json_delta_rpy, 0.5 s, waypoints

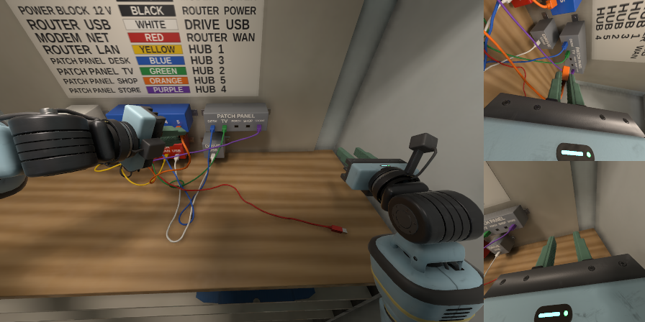R 530 -270 213, 98 0 -20, 0 -100 -1, 34. L 540 151 257, 80 -42 -42, 23 -44 87, 12. Base. Head 0 40. Camera 188 0 474, 76 0 -64, 0 -100 0

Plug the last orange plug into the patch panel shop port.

{"right": {"position": {"x": 0.1, "y": -0.1, "z": -0.4}, "rotation": {"roll": 0.0, "pitch": 0.0, "yaw": 0.1}}, "left": {"position": {"x": 27.8, "y": -85.9, "z": -6.2}, "rotation": {"roll": -18.2, "pitch": -9.7, "yaw": -10.4}, "grip": 0.00}, "base": {"forward": 0.1, "left": -0.1, "turn_left": 0.0}}
